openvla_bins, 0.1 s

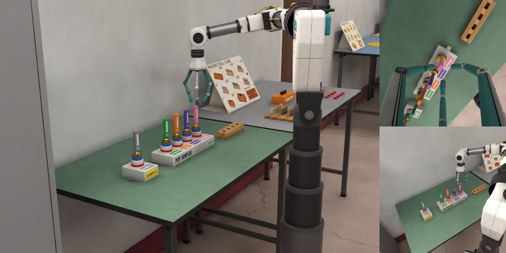R 35 -117 2395, 0 96 28, 84 15 -53, 48, tips 0 -30 199, 27 16 199, -26 16 199. Base. Camera 795, -2 -96 -29

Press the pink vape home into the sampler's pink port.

139 121 118 128 128 128 70 128 128 128 128 127 128 128 128 128 128 128 128
